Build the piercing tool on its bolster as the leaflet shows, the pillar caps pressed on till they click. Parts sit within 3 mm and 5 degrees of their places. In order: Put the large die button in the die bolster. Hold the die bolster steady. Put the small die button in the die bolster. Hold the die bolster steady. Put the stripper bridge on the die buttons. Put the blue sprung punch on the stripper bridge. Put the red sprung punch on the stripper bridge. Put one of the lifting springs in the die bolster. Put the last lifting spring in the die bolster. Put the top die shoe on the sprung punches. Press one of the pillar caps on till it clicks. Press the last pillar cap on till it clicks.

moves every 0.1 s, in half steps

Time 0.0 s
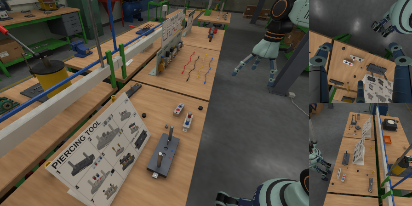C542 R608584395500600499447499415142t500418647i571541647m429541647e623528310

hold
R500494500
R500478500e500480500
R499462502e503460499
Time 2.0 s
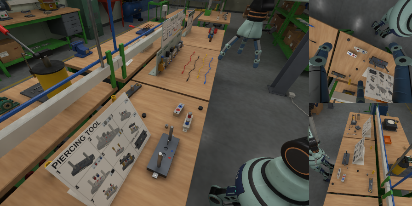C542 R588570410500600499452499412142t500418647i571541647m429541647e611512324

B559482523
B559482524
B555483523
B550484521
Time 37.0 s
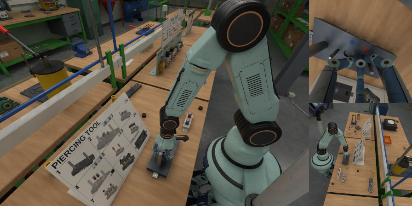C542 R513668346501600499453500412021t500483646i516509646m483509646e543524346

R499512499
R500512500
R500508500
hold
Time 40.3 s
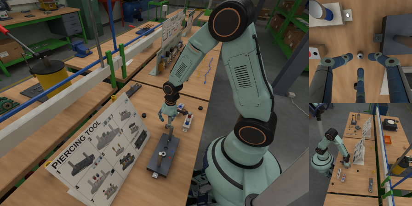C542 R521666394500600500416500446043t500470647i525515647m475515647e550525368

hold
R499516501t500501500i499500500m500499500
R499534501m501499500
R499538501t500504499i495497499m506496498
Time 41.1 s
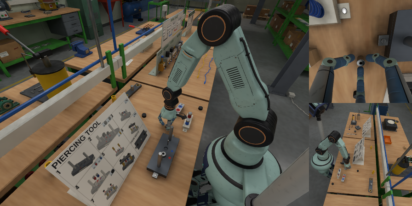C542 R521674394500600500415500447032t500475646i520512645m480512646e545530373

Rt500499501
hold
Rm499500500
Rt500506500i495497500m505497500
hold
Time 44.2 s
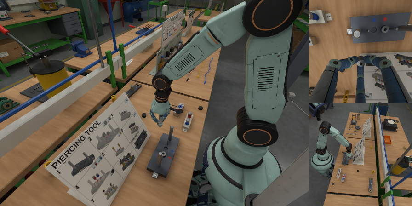C542 R507643371500600501416501446015t500486646i514509647m486508646e562516350

R543506415
R548526430
R540552445
R523576469
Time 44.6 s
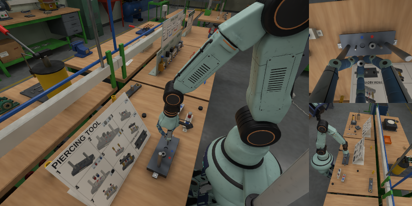C542 R516648356500600501416500446015t500486646i514508647m487508646e565514346

R507586490
R501572499
R500552500
R501526499
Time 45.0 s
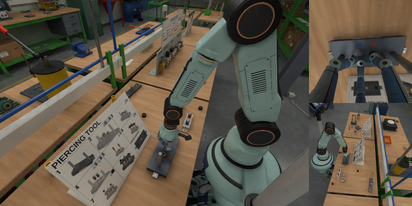C542 R517664354500600500416500447015t500486646i514508647m487508646e550521349

R501508499
hold
hold
R500506503497500500500
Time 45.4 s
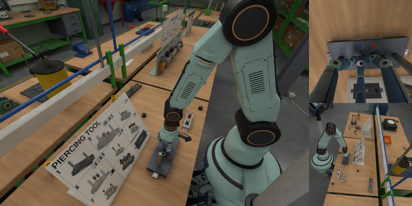C542 R517665354500600500416500446015t500486646i514508647m487508646e549521349

R499512504494500500500
R497514503496500502500
R499512501
R501512499
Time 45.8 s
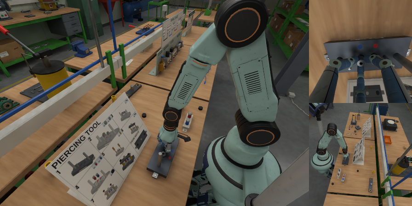C542 R517668355499600498416498446015t500486646i514508647m487508646e546523351

R501514499
R500512500
R500508500
R500506500
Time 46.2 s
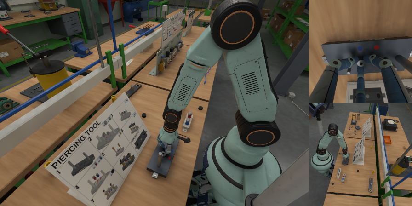C542 R517670355499600498416498446015t500486646i514508647m487508646e544524351

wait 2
Rt500506497i491494495m508495496
Rt500501500i499500500m501500500
Rt500498500i502501500m498501500
Rt500496500i503502500m496502500
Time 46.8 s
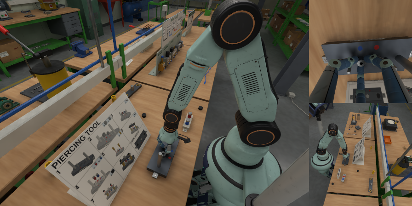C542 R517670355499600498416498446017t500485646i515509647m486509646e544524351

Rt500495500i503502500
hold
Rt500496501i503502501m497502501
Rt500496501i504502501
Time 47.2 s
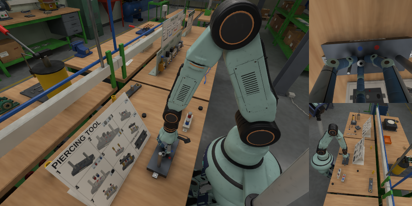C542 R517670355499600498416498446020t500483645i516510646m484510645e544524351

R500492500m496503501
R500470500t500496502i504502502
R500440500i501500501m499501501
R500412500i499499500m500499500
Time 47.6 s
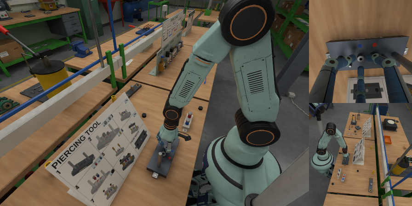C542 R517663355499600498416498446029t500479647i520512647m481512647e551520350

R503398503500502500500i499499499
R505394510500504500500
R511404526500510497500t500497500i502501500m498501500
R520422549500522497500
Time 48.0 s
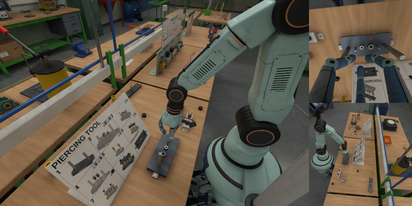C542 R518641357499600498414498450028t500478647i519511647m481511646e574512345

R525446567501530499500t500495500i504502500m496502500
R530474577501534499500t500497500i503502500
R531492578500536497500t500496500i504503500m495503500
R533500579501536496500i503502500
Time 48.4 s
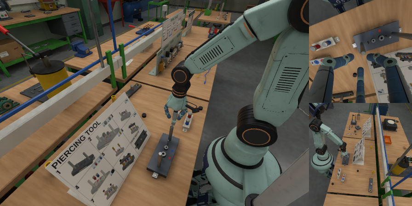C542 R524634372499600497404498472038t500473647i523513647m477513646e580511344

R533502582503536497500t500495500i505503500m495503500
R533502582503536500500
R533500579501536499500t500495500i505503500m496502500
R533500579503536497500
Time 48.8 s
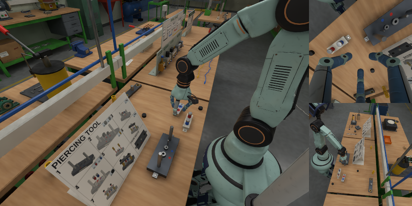C542 R531634390499600498400499499049t500467647i528516647m472516647e578512347

R534502581503536497500t500495500i504502500m496502500
R534502581503536497500
R533502582503536500500t500495500i504502500m495503500
R533502579503536500500
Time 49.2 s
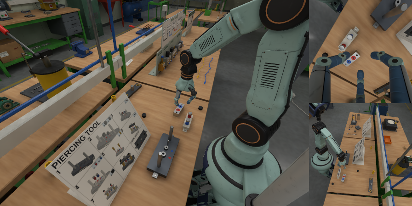C542 R538634407499600499403500525059t500462647i532519647m468519647e575513354

R532506581503536497500t500495500i505503500m496503500
R529512584503536497500m497502500
R517534579503528500500
R500568565503516500500
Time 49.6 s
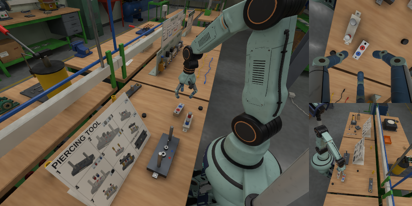C542 R544637424500600500413500549069t500457647i537521647m464521647e571517365

R491592546501506499500
R490602526
R495594512
R497574503
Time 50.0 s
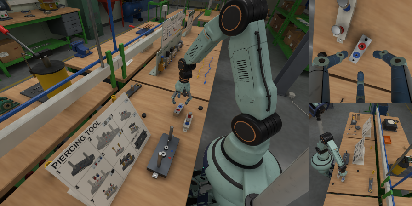C542 R542657431501600499414501551069t500457647i537521647m463521647e563526382

R500544500
R501520499
R500506500
hold
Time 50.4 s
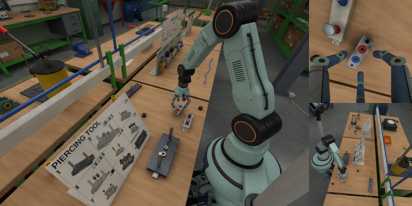C542 R542663431500600500414500551069t500457647i537521647m463521647e561529386

hold
hold
R499518499
R497536497500502500500
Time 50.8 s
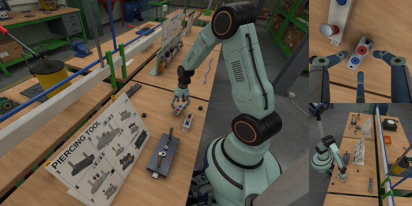C542 R542666431500600500414500551069t500457647i537521647m463521647e560530387

R499540499
R500534500
R500520500
R500508500
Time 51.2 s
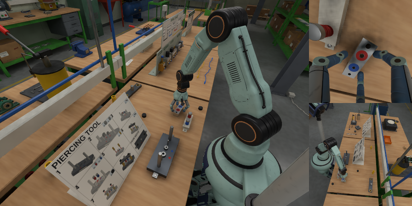C542 R542672431500600500414500552069t500457647i537521647m463521647e558534391

R500502500
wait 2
Rt500506500i495497500m504497500
hold
Rt500506500m504497500
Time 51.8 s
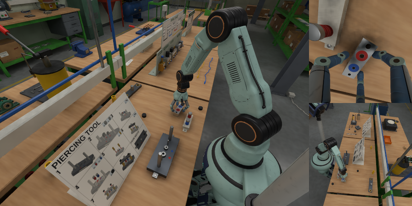C542 R542672431500600500414500552062t500462647i534519647m466520647e558534391

Rt500506500i495497500m504498500
Rt500506500i495497500m505498500
Rt500506500i495497500m505498500
Rt500501500i495497500m504497500
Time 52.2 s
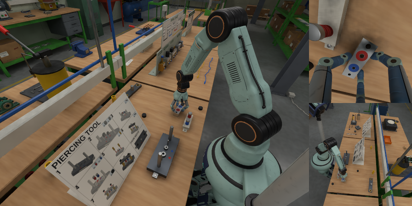C542 R542672431500600500414500552051t500467647i529517647m471517647e558534391

Ri500500499m504497500
Rm504497500
Rt500501499m505497500
Ri501500500m505496499
Rm505496499
